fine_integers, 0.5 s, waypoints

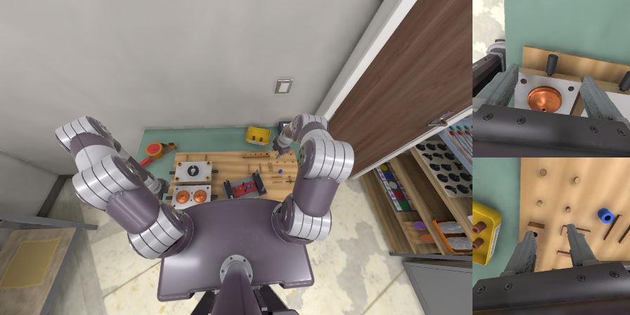R 479 -288 96, 7 7 -100, -94 -32 -8, 48. L 273 352 93, 0 0 -100, 100 -5 0, 94. Base. Camera 9 -5 919, 49 -4 -87, -8 -100 0
47948,-28761,9559,-24814,17739,-238,4763,27293,35179,9302,-22715,-21679,-70,9400,0,0,0

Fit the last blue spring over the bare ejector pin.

44363,-30340,9463,-29291,11302,20,5063,27303,35192,9298,-22718,-21680,-67,9400,1,2,0
